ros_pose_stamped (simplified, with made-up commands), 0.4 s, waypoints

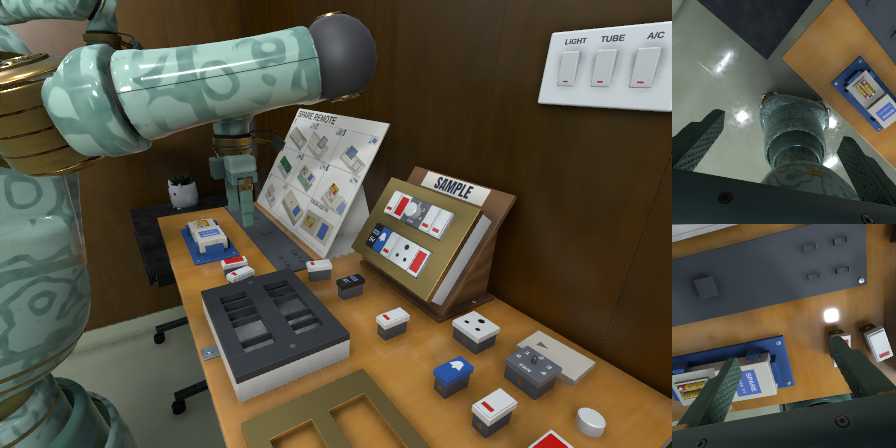R 403 -188 98, 1 0 -100, -49 -87 -1, 86. L 400 153 278, 0 0 -100, 0 -100 0, 110. Base. Camera -83 -686 350, 80 46 -38, 50 -87 0
right_pose: {position: {x: 0.4026, y: -0.1879, z: 0.0979}, orientation: {x: -0.967, y: 0.254, z: -0.004, w: 0.003}}
right_gripper: {position: 0.0862}
left_pose: {position: {x: 0.4002, y: 0.1531, z: 0.2778}, orientation: {x: 1.000, y: 0.000, z: 0.001, w: 0.000}}
left_gripper: {position: 0.1100}
base: {forward: 0.0000, left: 0.0000, turn_left: 0.000}

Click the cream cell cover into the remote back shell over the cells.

right_pose: {position: {x: 0.3905, y: -0.2874, z: 0.1024}, orientation: {x: -0.967, y: 0.254, z: -0.003, w: -0.001}}
left_pose: {position: {x: 0.4001, y: 0.1529, z: 0.2779}, orientation: {x: 1.000, y: 0.000, z: 0.001, w: 0.000}}
base: {forward: 0.0000, left: -0.0001, turn_left: 0.000}
